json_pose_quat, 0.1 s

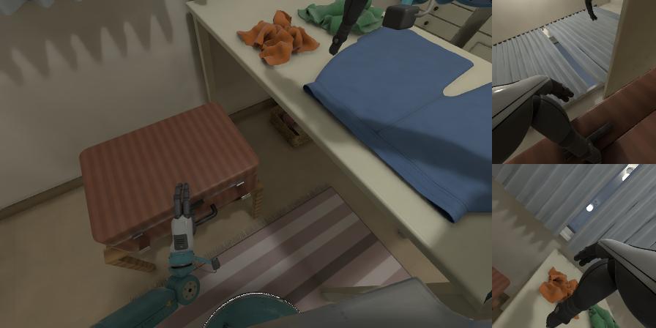R 608 -244 954, 47 14 -87, 83 26 49, 96, tips 15 -12 123, 22 106 124, 4 106 125. L 501 91 559, 95 -14 -29, -29 4 -96, 96, tips 15 12 123, 21 -106 124, 4 -107 125. Base. Head -14 58. Camera 241 -17 1125, 51 -13 -85, -24 -97 0
{"right": {"position": [0.608, -0.244, 0.954], "rotation": [0.155, 0.575, 0.777, 0.203], "gripper": 0.096, "thumb": [0.015, -0.012, 0.123], "index": [0.022, 0.106, 0.124], "middle": [0.004, 0.106, 0.125]}, "left": {"position": [0.501, 0.091, 0.559], "rotation": [0.387, -0.525, 0.608, -0.453], "gripper": 0.096, "thumb": [0.015, 0.012, 0.123], "index": [0.021, -0.106, 0.124], "middle": [0.004, -0.107, 0.125]}, "base": [0.000, 0.000, 0.000], "head": [-0.245, 1.014]}

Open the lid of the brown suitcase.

{"right": {"thumb": [0.016, -0.012, 0.123], "index": [0.021, 0.106, 0.124], "middle": [0.004, 0.106, 0.126]}, "left": {"position": [0.507, 0.092, 0.559], "thumb": [0.015, 0.012, 0.124], "index": [0.020, -0.106, 0.124]}}
